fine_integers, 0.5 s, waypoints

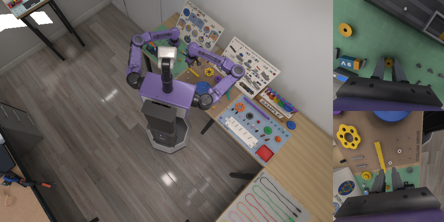R 411 -65 122, 0 0 -100, -88 48 0, 21. L 593 134 14, 0 0 -100, 23 97 0, 24. Base. Camera -390 -181 1374, 28 13 -95, 33 -94 -4
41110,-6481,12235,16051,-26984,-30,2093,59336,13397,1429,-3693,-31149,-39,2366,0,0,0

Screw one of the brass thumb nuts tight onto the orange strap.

41111,-6455,12255,16051,-26984,-29,2093,59174,15203,4360,-3286,-31191,-34,1490,-17,-2,2
